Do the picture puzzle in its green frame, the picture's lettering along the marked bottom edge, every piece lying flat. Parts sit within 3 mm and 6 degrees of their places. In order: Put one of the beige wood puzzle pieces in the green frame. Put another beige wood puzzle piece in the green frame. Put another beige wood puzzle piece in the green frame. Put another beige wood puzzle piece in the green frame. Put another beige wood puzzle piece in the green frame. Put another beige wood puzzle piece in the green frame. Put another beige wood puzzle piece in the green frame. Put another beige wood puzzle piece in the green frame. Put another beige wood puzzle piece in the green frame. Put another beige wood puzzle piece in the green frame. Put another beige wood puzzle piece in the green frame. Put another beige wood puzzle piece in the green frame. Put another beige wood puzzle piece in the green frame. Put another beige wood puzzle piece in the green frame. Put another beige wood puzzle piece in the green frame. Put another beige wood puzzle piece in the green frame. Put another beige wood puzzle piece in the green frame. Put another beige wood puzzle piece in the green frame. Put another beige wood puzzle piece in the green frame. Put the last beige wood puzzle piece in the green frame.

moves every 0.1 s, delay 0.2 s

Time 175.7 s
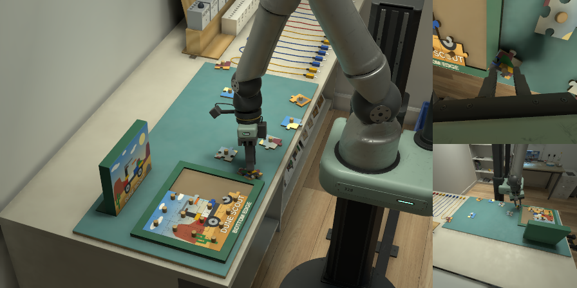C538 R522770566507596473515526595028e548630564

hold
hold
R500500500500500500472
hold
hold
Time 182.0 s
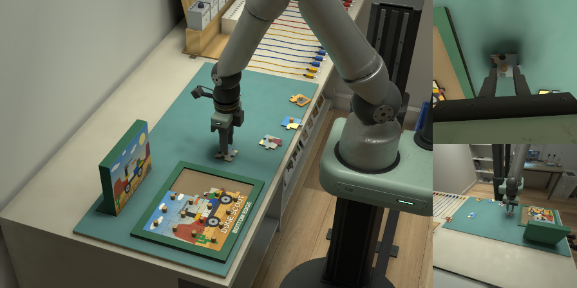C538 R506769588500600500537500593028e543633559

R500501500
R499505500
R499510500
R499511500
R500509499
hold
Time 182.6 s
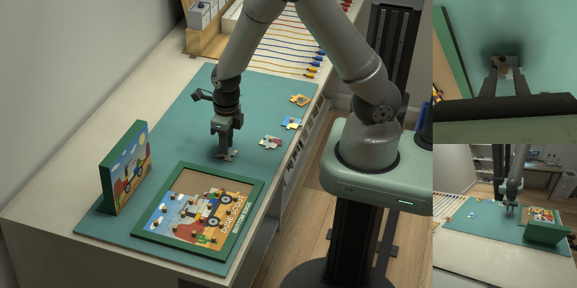C538 R506772588500600500537500593028e540635560

R500501500
hold
hold
R500500500500500500473
hold
hold
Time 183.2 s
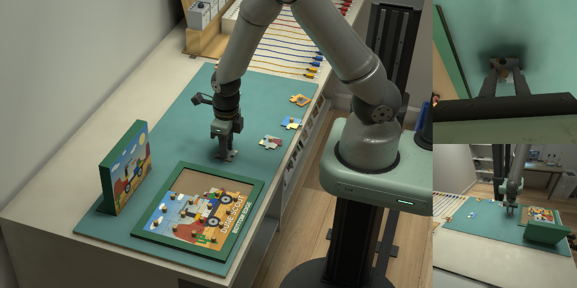C538 R506773588500600500537500593028e539635561

hold
R500496500
R500489500
R499483498500497500500
R498479495500493500500
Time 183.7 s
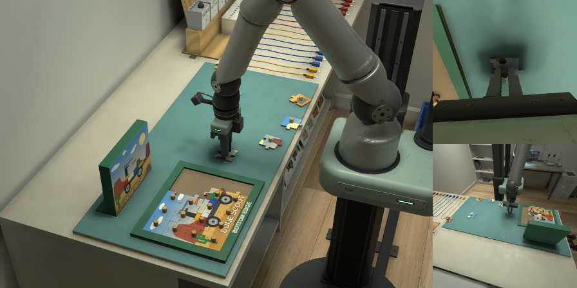C538 R506772588500600500537500593011e541634560

R494481488500486500500
R491488479500477500500
R487494472500468500500
R485497468500462500500
R484499466500460500500
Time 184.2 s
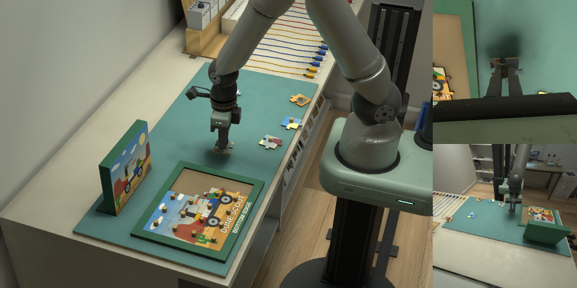C538 R503763581500600500508500600011e548630556

R483500465500459500500
R484501464500458500500
R483500464500458500500
R484501467499461500500
R487502471499466500500
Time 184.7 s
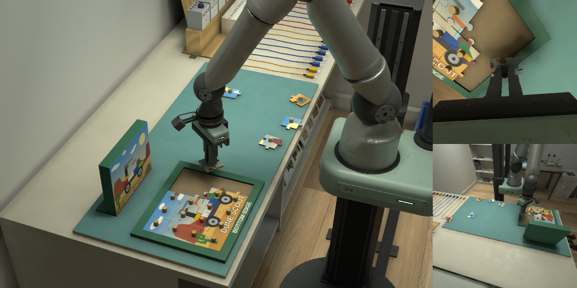C538 R494763561500600501434500575011e546631553

R490505478500474501500
R493509485500483501500
R496512492500491500500
R499513497
R500510499500499500500
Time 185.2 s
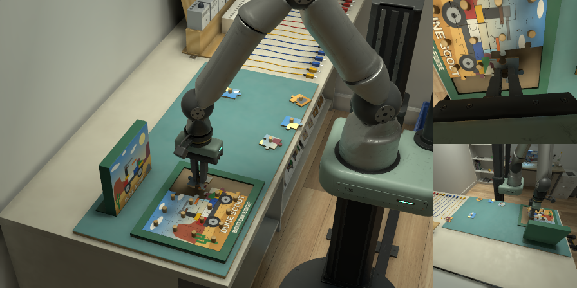C538 R488766549500600500406500533011e541635551

R500505500
hold
hold
hold
hold
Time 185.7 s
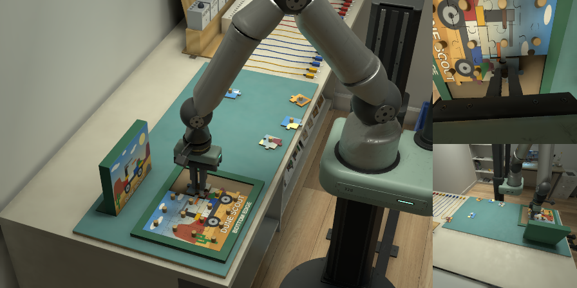C538 R488769548500600500405500532011e539636551

R500501500500501500500
R500503500
R500504500
R500504500
R500504500
R500504500
hold
